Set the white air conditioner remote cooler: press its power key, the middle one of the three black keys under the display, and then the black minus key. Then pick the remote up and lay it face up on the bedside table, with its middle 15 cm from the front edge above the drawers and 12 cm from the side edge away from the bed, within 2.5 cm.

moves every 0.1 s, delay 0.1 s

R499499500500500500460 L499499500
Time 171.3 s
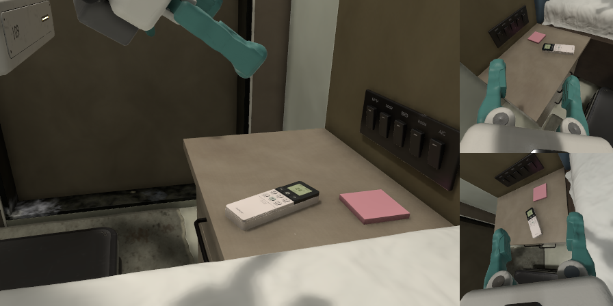C524 R501506334569552551537535414072e440412340 L472515457574533441433537436072e395429492

R500502504499499500460
R503507509496498501460
R506515519492497501460
R509523529489495502460 L500500500
R511528536486494503500
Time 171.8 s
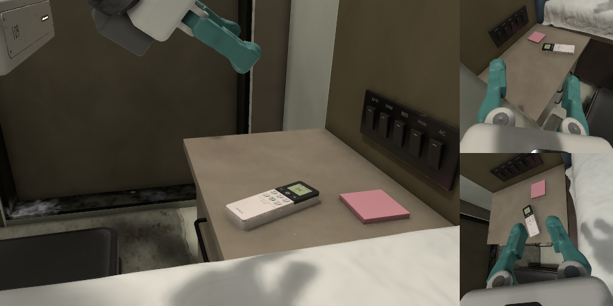C524 R503511339567556549539529413019e442413341 L472515457574533441433537436072e395429492

R512530539484493503500
R512531540483493503500
R513531540483493503500
R513532540483493503500
R512531540484493503500
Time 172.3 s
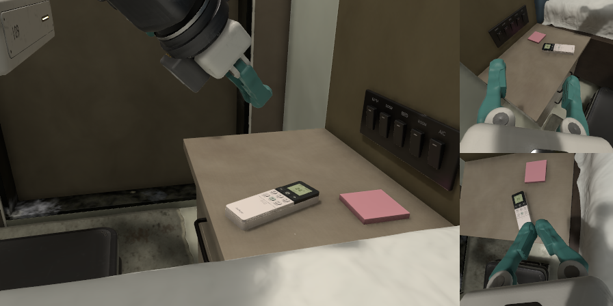C524 R510527359558572539549507413000e451416347 L472515457574533441433537436072e395429492

R512532540484492503500e524518540
R513532539484493503500e521522555
R514532538484493502500e516526564
R515533537484493502500e510531566
R516534534485494502500e504535563 L499499499
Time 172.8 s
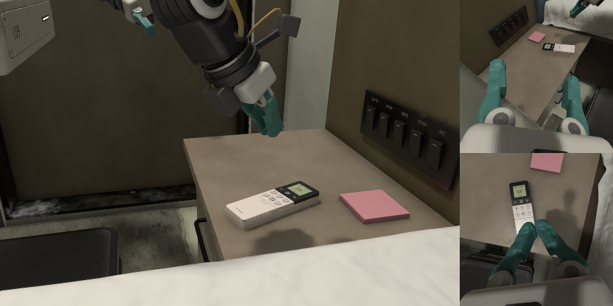C524 R516544379549583525561487422000e462426369 L472515457574533441433537436072e395429492

R516534531486494502500e500539556
R515529524489495501500e498536544
R512521515492497500500e498527528
R507512507e499517516
R503504503
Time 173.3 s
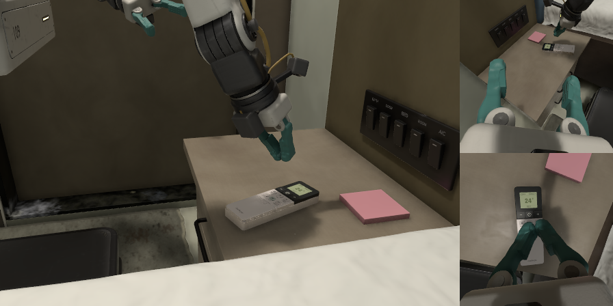C524 R523559392545588512568475431000e463443393 L472515457574533441433537436072e395429492

hold
hold
R500499499
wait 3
R500499499
hold
hold
R500500499
R502505500
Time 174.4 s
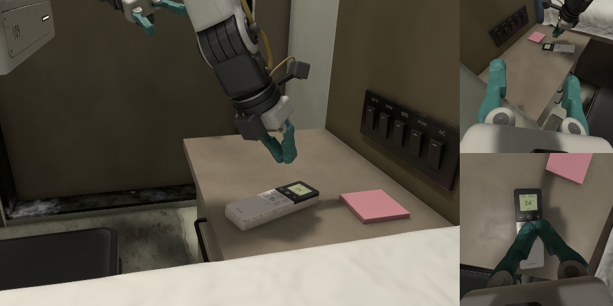C524 R523559392546588512567474431000e463445394 L472515457574533441432537436072e395429492

R505512502e502516508
R507520503
R508523503
R507521502
R505517501
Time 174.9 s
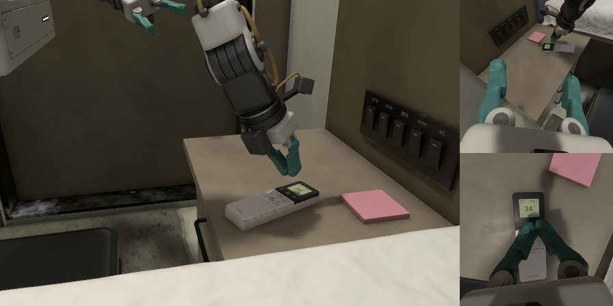C524 R526565393545588512567474431000e465453397 L472515457574533441433537436072e395429492

R502513500
R500511499
R500508499
R500506500
hold
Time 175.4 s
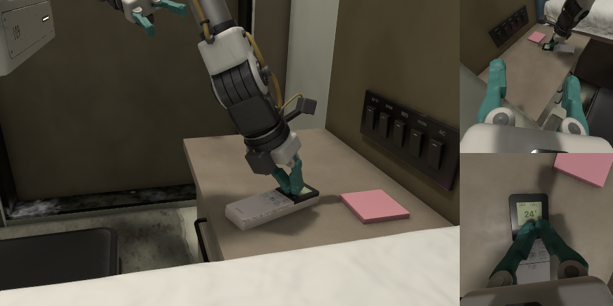C524 R528574394546588512567474431000e467460398 L472515457574533441433537436072e395429492

R499502499
hold
hold
R499496499
R499492500
R497490503
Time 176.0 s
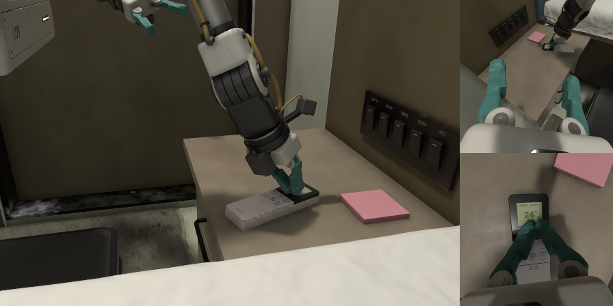C524 R528574394546588512567474431000e467460398 L472515457574533441432537436072e395429492

R495492506
R495496507
R495502507
R496505504
R498506501
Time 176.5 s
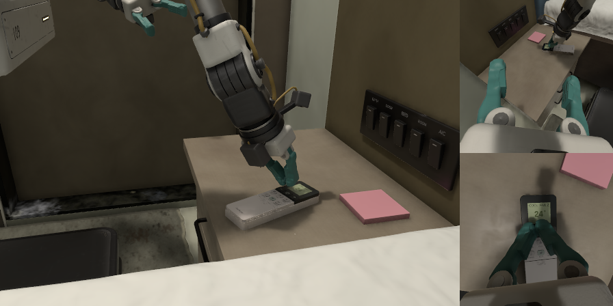C524 R526572397546588512567474431000e464458400 L472515457574533441433537436072e395429492

R499506500
R500506500
R500504500
hold
hold
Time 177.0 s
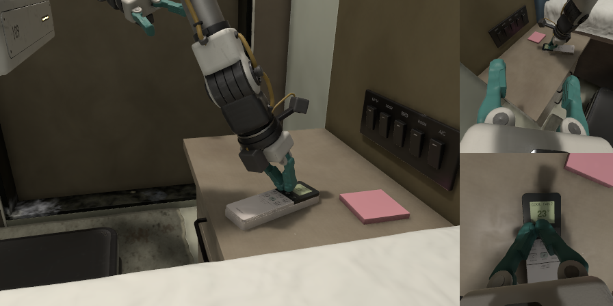C524 R525574397546588512567474431000e464461401 L472515457574533441433537436072e395429492

R500496500
R499490499500500500540
R495487495503503502540
R491486491507506504540
R488490487511509506540
R486495485513510507540
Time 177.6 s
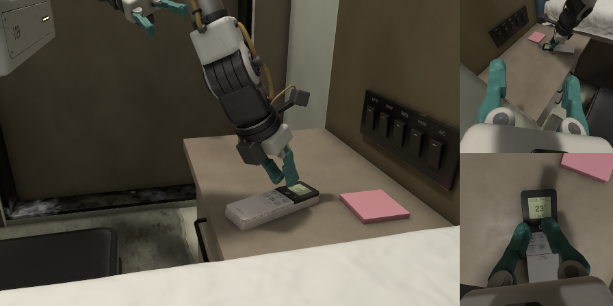C524 R524570395544589513565479427026e465455398 L472515457574533441433537436072e395429492

R487499485513510507526
R489501488510508506500e515494473
R493501493506505504500e510496482
hold
hold
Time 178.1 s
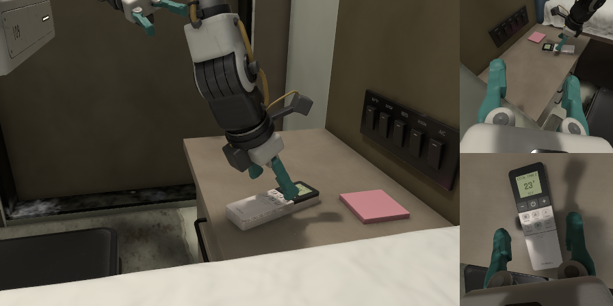C524 R518569389537590523555499416070e472450386 L472515457574533441433537436072e395429492

hold
hold
R502505501
R505510503
R505513503
R502513501500500500485
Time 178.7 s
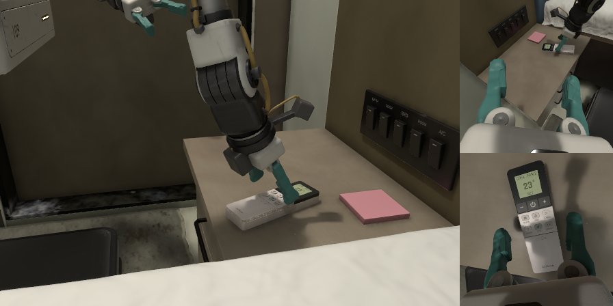C524 R519571390537590524554500416070e473452386 L472515457574533441433537436072e395429492

R500513500
R500511500
R499507499
hold
hold
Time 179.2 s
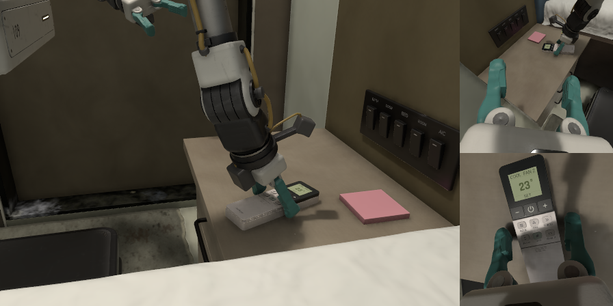C524 R520578391537590524554500416058e474458388 L472515457574533441433537436072e395429492

R500499500500500500496
hold
hold
hold
R499499499501500500495
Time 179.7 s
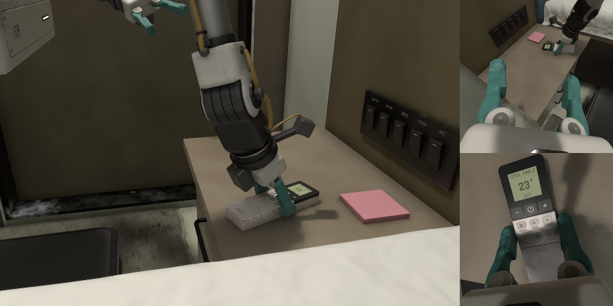C524 R520578391537590524554500416051e474458388 L472515457574533441433537436072e395429492

hold
R500499499500500500500
hold
R500499500500500500495
R499499500
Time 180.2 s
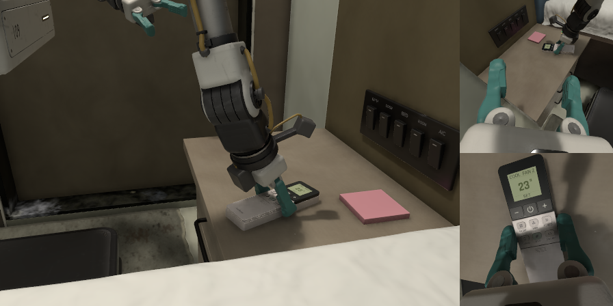C524 R520578390537590524554500416049e474458387 L472515457574533441433537436072e395429492

hold
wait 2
R500494499
R500488500
R500481501
R499478504
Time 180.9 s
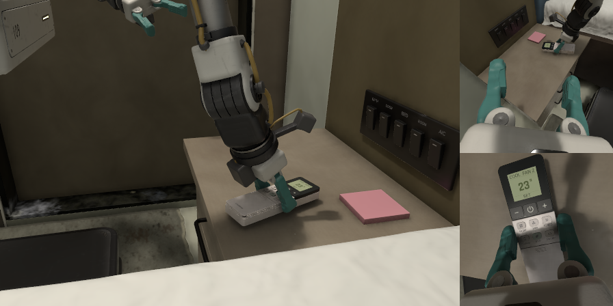C524 R520576390537590524554500416049e474456387 L472515457574533441432537436072e395429492

R499480505
R499486506
R500492504
hold
R500498500
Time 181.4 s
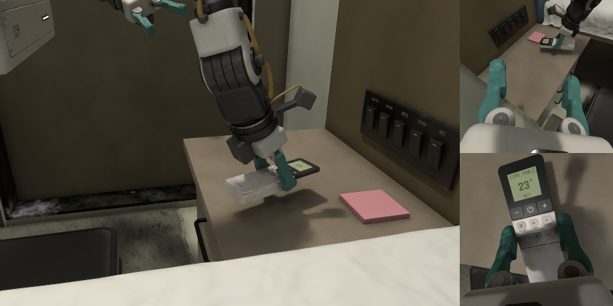C524 R520568393537590524554500416049e471449386 L472515457574533441433537436072e395429492

hold
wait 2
R499498508
R499495519
R500493535
R500492547
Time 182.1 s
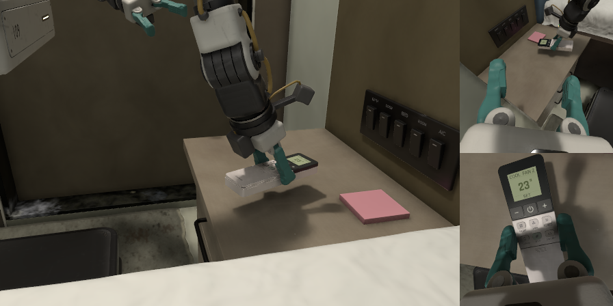C524 R520567398537590524554500416049e470448387 L472515457574533441433537436072e395429492

R499494554
R499496557
R499499558
R499501558
R499506554
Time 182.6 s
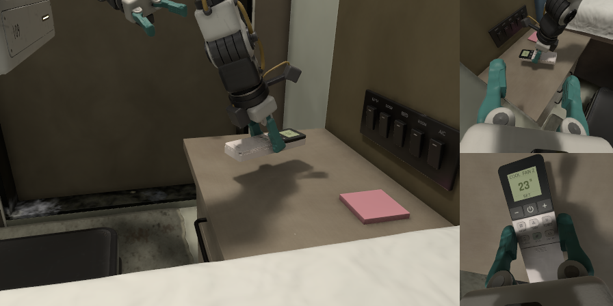C524 R520565423536590524554500416049e466450394 L472515457574533441433537436072e395429492

R499511549
R499518536
R500522522
R500520510
R499515503
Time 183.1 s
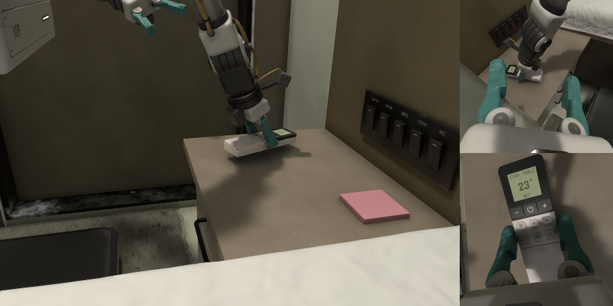C524 R519574446536590523554500416049e466463400 L472515457574533441433537436072e395429492

R499510499
R500506499
R500503498
hold
hold
hold
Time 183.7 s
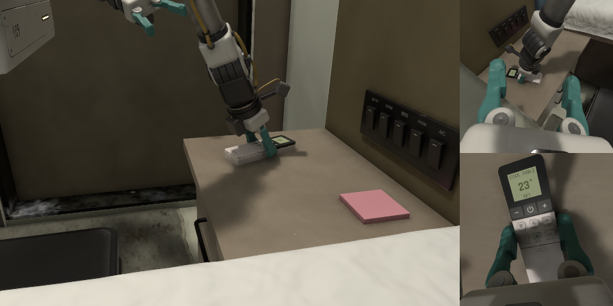C524 R519578446537590524555500416049e466469401 L472515457574533441433537436072e395429492

R499501499500500500521
hold
hold
R500500499
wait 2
R498494499
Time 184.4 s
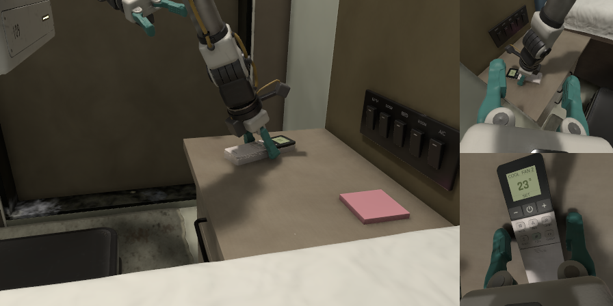C524 R519578446537590524555500416070e466469401 L472515457574533441433537436072e395429492

R497485497
R493474495
R488466492501500499500
R481459489501500498500
R476456485501500497500
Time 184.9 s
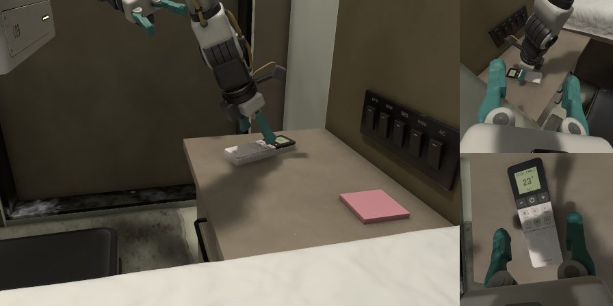C524 R516567444538589525555500416070e463459402 L472515457574533441432537436072e395429492

R476459485501500498500
R481470487501500498500
R488481491
hold
hold
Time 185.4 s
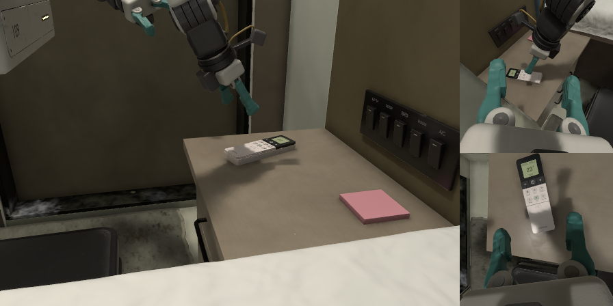C524 R507552438541587527555500416070e448441405 L472515457574533441432537436072e395429492

hold
hold
hold
hold
hold
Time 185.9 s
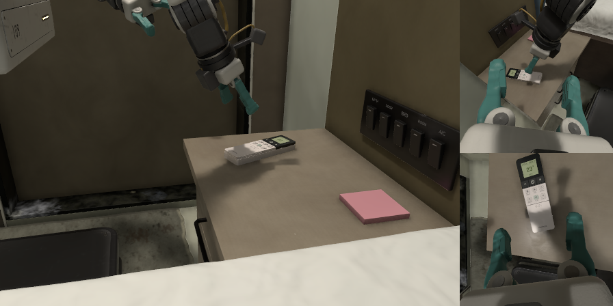C524 R507552438541588526555500416070e448441404 L472515457574533441432537436072e395429492

hold
hold
hold
hold
hold
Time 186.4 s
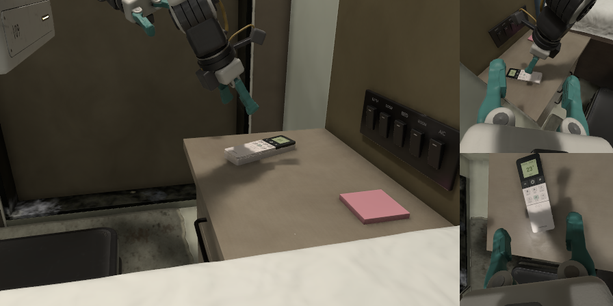C524 R507552438541588526555500416070e448441404 L472515457574533441432537436072e395429492

done
